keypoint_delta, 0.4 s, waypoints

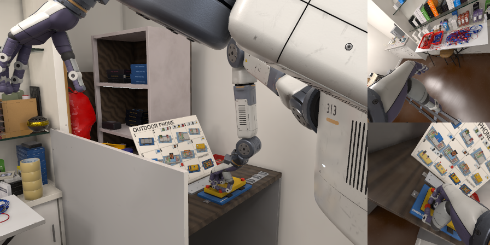R 137 461 1016, 0 100 0, -73 0 68, 4, tips 18 32 107, 18 58 108, 7 43 65, -9 41 57, -22 41 52. L -242 26 500, 0 100 0, 100 0 1, 96, tips 15 12 123, 21 -106 124, 4 -106 125, -13 -107 122, -28 -104 102. Base. Camera 1311, 0 18 98, 100 1 0

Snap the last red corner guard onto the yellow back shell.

R500486501525500476476500522t497476512i497533514m500500506r500500504l500499503 L500500500
